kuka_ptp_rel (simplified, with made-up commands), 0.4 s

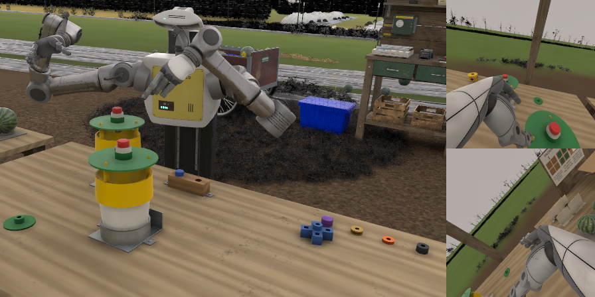R joints 10 73 56 134 -102 91 -59, 430 -374 1132, 75 62 -25, 58 -79 -21, 104, tips 9 -10 133, 25 112 135, 7 113 135, -11 113 131. L joints 68 45 -25 117 62 -87 91, 660 69 1081, 7 -67 -74, -99 -10 0, 42, tips 12 -10 134, 16 -91 136, 7 -47 80, -11 -44 71. Torso joints 529. Base. Camera 1828 487 1348, -93 -16 -33, -18 98 5

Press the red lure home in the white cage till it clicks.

END
